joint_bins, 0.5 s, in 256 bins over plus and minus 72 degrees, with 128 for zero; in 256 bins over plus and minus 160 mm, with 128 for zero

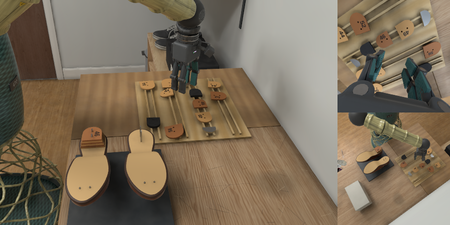R joints 131 11 47 95 -46 -62 91, 735 54 110, -1 -1 -100, -57 -82 1, 55. Torso joints 443. Base. Camera 694 -889 655, -1 82 -58, 100 3 3

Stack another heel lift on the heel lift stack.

111 113 135 98 126 119 101 125 128 128 128 128
